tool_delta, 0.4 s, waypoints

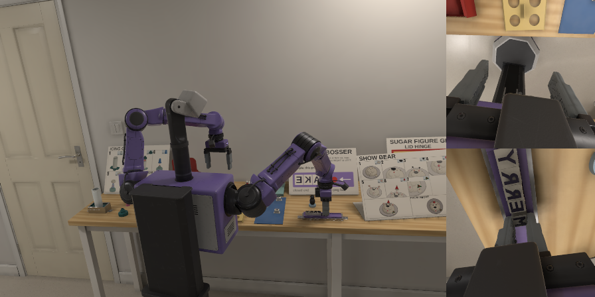R 406 803 1510, 0 100 0, 21 0 98, 21. L -70 541 1538, 0 100 0, 93 0 -38, 94. Base. Camera 837, -3 29 96, 100 9 0

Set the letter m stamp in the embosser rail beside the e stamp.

R507500501500500500479 L500501500 B500500500
